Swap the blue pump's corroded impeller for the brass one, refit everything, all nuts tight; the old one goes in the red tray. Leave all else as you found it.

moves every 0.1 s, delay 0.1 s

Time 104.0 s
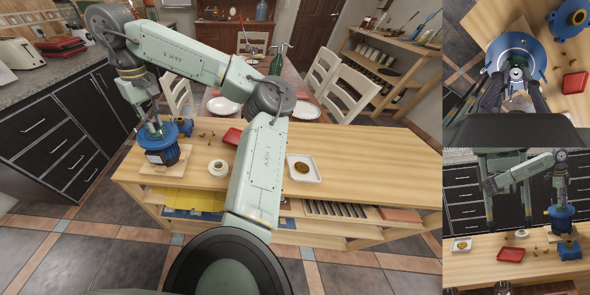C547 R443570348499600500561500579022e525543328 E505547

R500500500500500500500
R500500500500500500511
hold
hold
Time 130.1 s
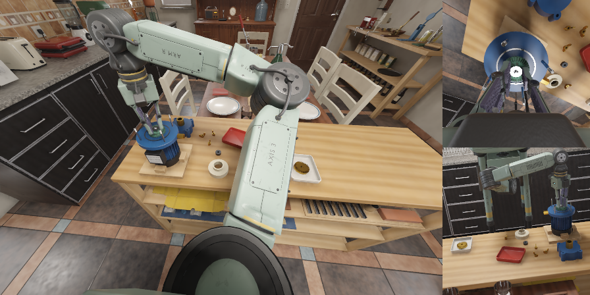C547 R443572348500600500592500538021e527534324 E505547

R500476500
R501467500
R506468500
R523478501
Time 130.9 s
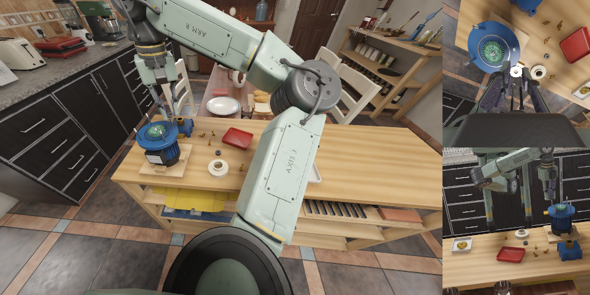C547 R464561349499600501592500538021e542534316 E505547

R552535503e545526482
R547540502e541524479
R545543502e538515472
R545544502e536517471
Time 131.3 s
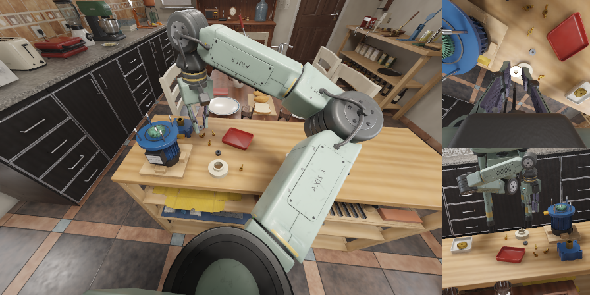C547 R485577349500600501592500538021e560543306 E505547

R544543502
R545544502
R543545501e526515469
R533545501e519508473
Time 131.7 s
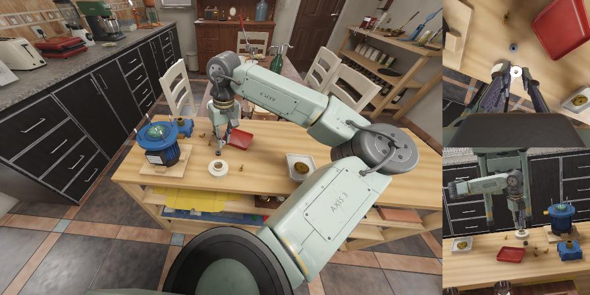C547 R504596350499600500592500538021e573553294 E505547

R521543501
R509536500500500500500
R503527500
R500515500
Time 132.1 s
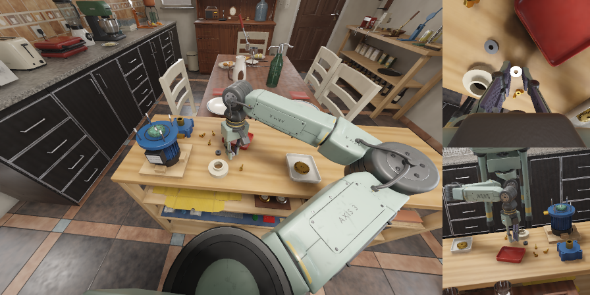C547 R509611350500600500592500538021e577558290 E505547

R500508500500500500513
hold
R500501500
hold
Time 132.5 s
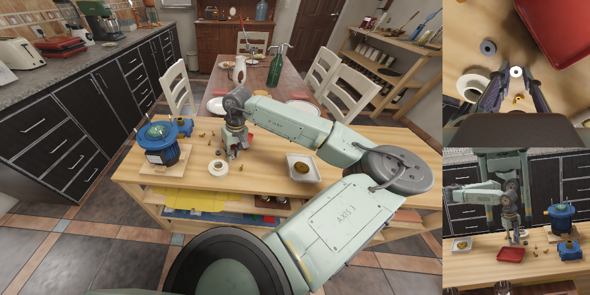C547 R509614350500600500592500538033e577560290 E505547

hold
hold
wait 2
R500488500
R500475500
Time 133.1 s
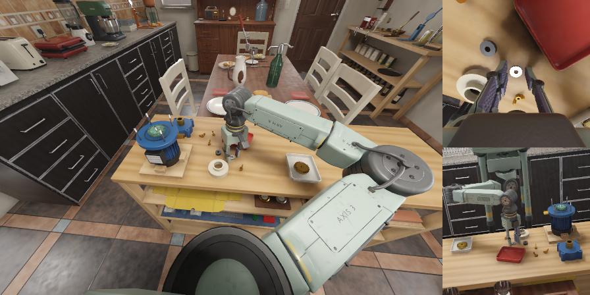C547 R509612350500600500592500538034e577559290 E505547

R498464500
R494459500500502500505
R482456499500505500500
R469454499500508500510
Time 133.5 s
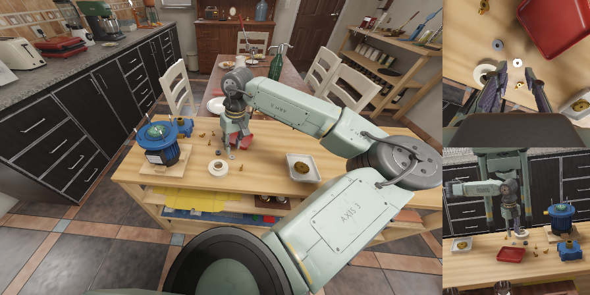C547 R506595350500600501594500535038e573550292 E505547

R461455499500510500500
R457454498499511500506e469463520
R456455498499511500500e466462518
R455456498500511500508e465468518
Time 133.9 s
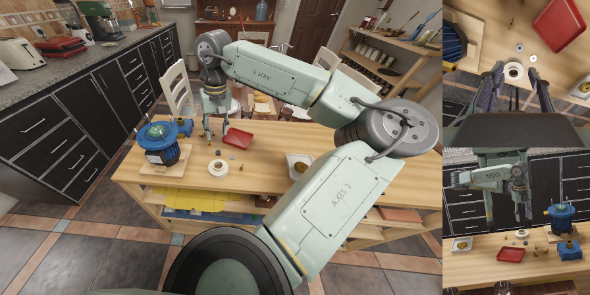C547 R489576349500600500598500521050e561535300 E505547

R454459498500511500500e464482524
R451464498500511500508e460487527
R445475498500511500500e456493530
R441486497501511500507e454492527
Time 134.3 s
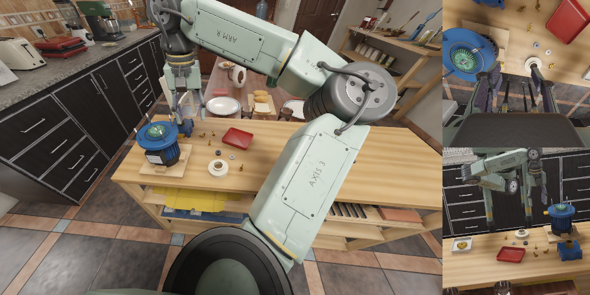C547 R467561349500600500600500504062e544528311 E505547

R444497497500511500500e456498525
R448502498500510500503e458503524
R461505499500507501500e469504517
R472506499501504501500
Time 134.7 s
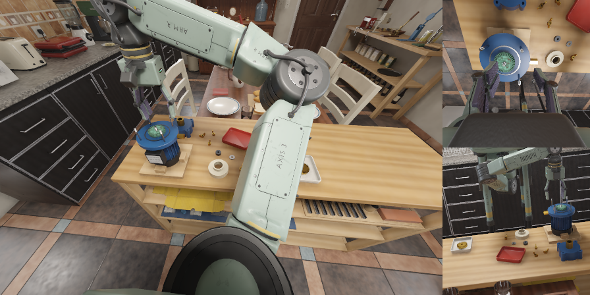C547 R446561348501600499600499490068e527528320 E505547

R487504500501502501500
R496502500
hold
hold
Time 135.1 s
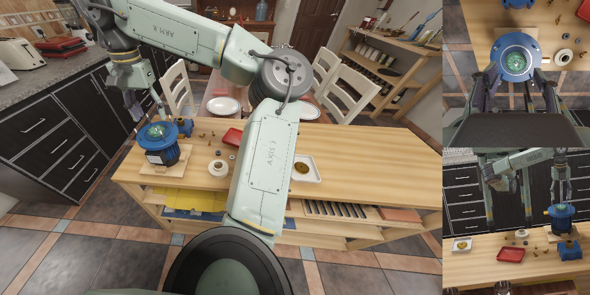C547 R443562348500600500599500489068e524528321 E505547

R500512500
R500525500
R501529500
R501525500
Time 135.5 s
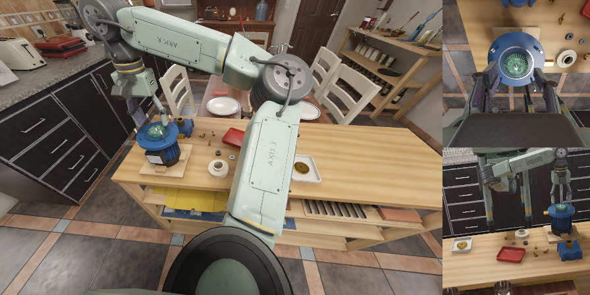C547 R443570348500600500599500489068e526532323 E505547

R501517500
R500510500
hold
R500501500
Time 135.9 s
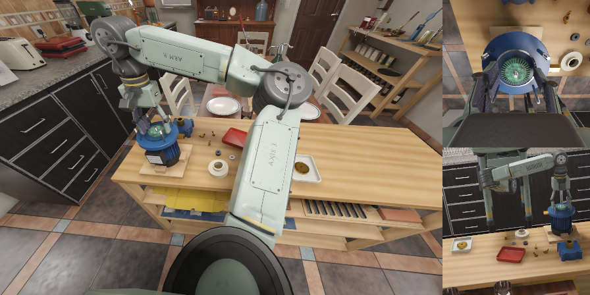C547 R443575348500600500599500489068e528534323 E505547

R500500500500500500460
R500500500500500500460
R500500500500500500460
R500500500500500500460
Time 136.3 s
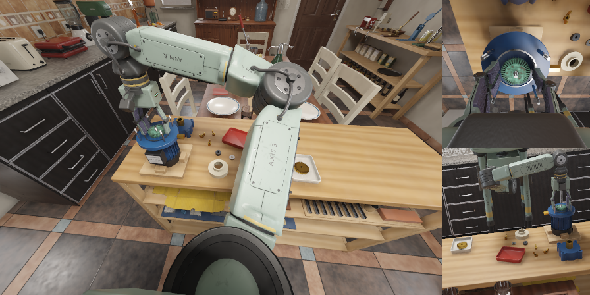C547 R443575348500600500599500489056e528534324 E505547

R500500500500500500460
R500500500500500500490
R500500500500500500490
R500500500500500500490
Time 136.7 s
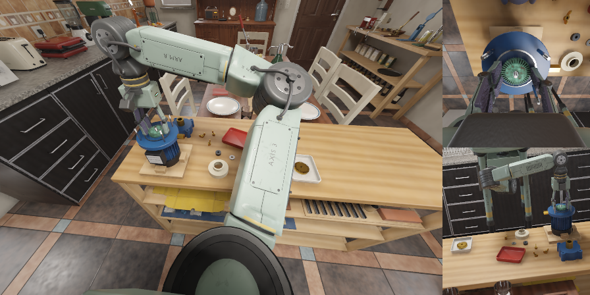C547 R443575348500600500599500489054e528534324 E505547

hold
hold
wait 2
R500488500
R500475500
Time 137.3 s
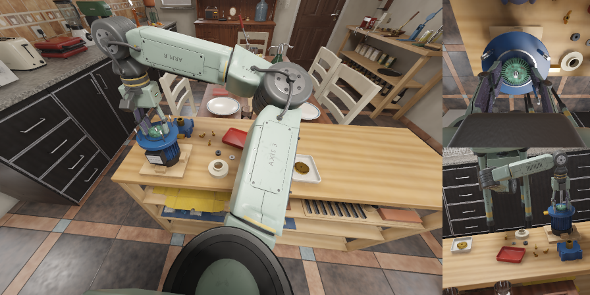C547 R443573348500600500599500489054e527533323 E505547

R500466500
R502465501
R515470506500502500500
R531479512500504500500
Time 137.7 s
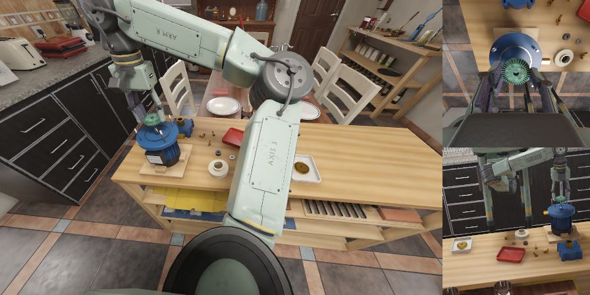C547 R444561348500600500599500489054e525529322 E505547

R546493519500506500500
R554506522499507500500e536508487
R557518522499507499500
R555525521500508499500
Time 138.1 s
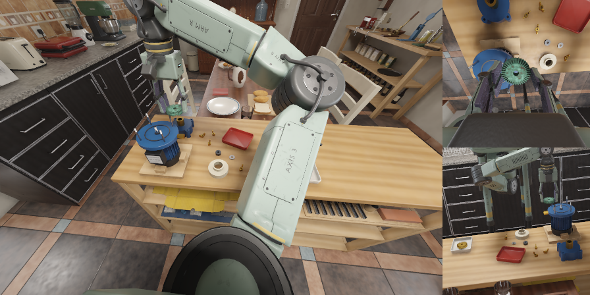C547 R464559356499600500598501480054e536530317 E505547

R551533521500508499500
R549538520500507500500
R547541519500507500500
R546541518500507500500
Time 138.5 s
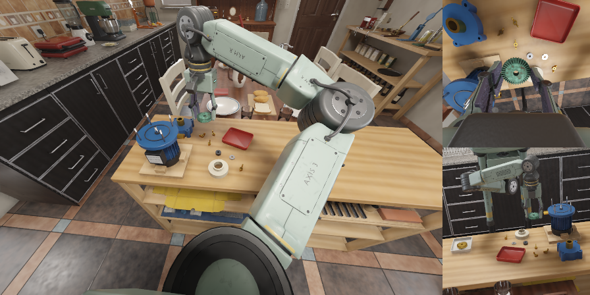C547 R488576365499600500595500468054e555541310 E505547

R546541518500508499500
R546541518501508499500
R544538517501507500500
R541535516500506500500
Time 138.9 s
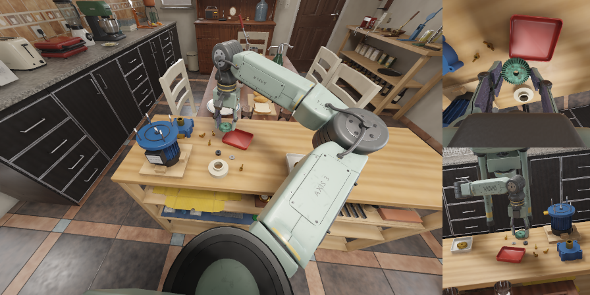C547 R505592372500600500591500459054e562549307 E505547

R532528513500505500500
R524521509501504499500
R513511505
hold
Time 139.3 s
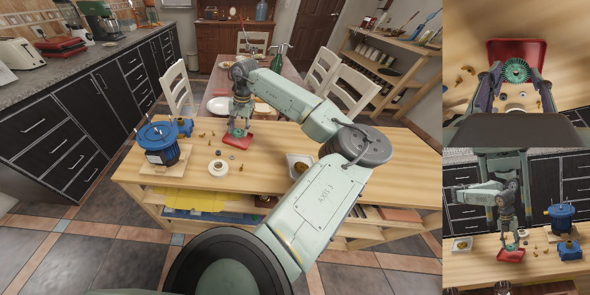C547 R518603377500600500588500452054e568557303 E505547

R499499500500500500500
hold
R500499500
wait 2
R500499500
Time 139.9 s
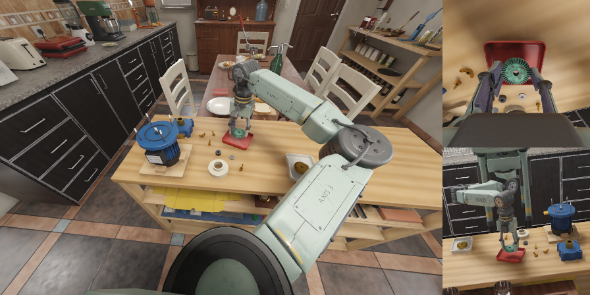C547 R518603377500600500588500452054e568557303 E505547

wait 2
R500507501
R500515502
R499519502
R499517502
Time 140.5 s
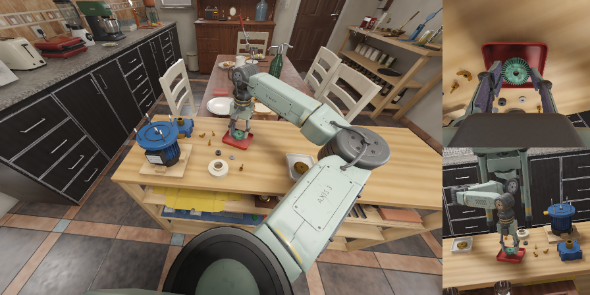C547 R518608377500600500588500452054e568559303 E505547

R499512501
R500508500500500500512
hold
hold
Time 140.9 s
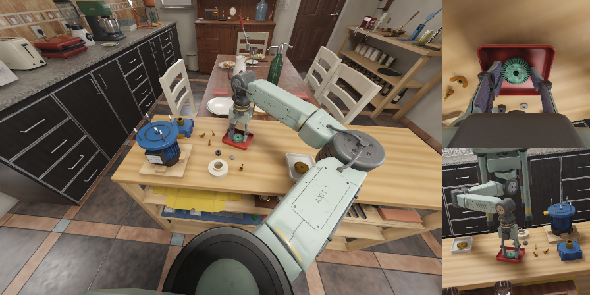C547 R518612378500600500588500453058e568561304 E505547

R500500500
hold
hold
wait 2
R500489500
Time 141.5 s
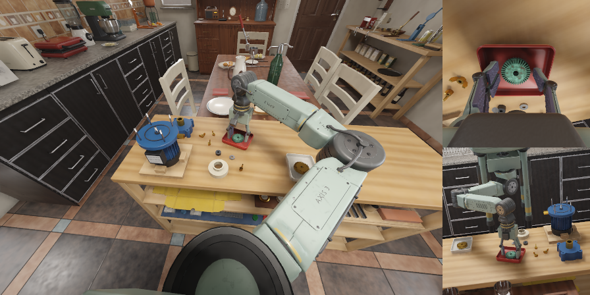C547 R518612378500600500588500452066e568561304 E505547

R502478499500501500500
R510473492500506500500
R522476484500513500500
R535486475500520500500
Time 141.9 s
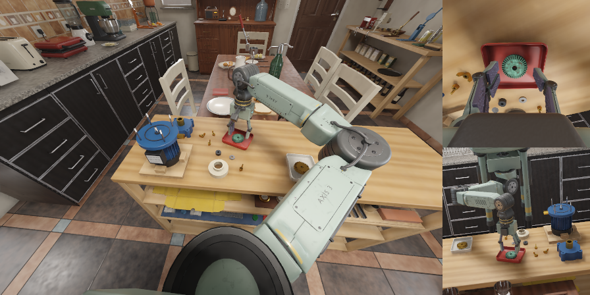C547 R521604376500600500585500447066e570556299 E505547

R544496469500525500500
R546502466499527500500
R547503465499527501500
R548502465499527500500
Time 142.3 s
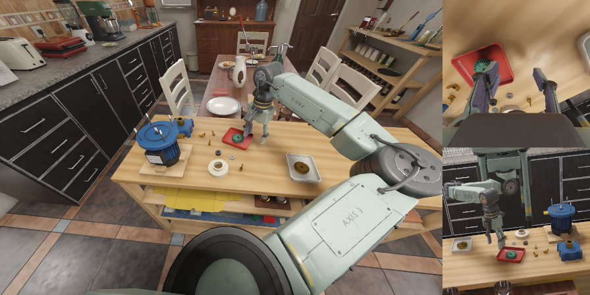C547 R538602362500600500561500420066e581556280 E505547

R548502465500527500500
R547502466500528500500
R547502466499527500500
R545502467499526500500
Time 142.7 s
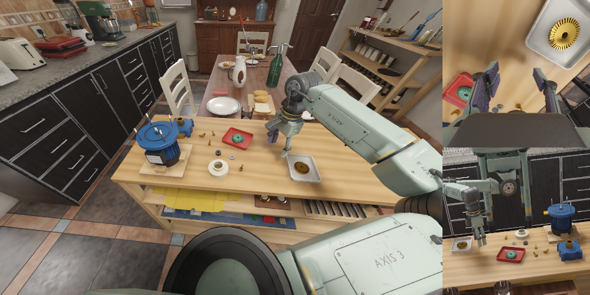C547 R558603347500600501525501403066e586556260 E505547

R541502470499524500500
R533502476499520500500
R524501483499513500500
R513500491500507499500
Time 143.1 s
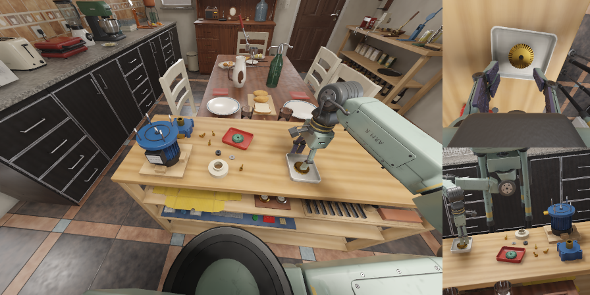C547 R574604336499600500493500400066e587556246 E505547

hold
R500500500
hold
hold
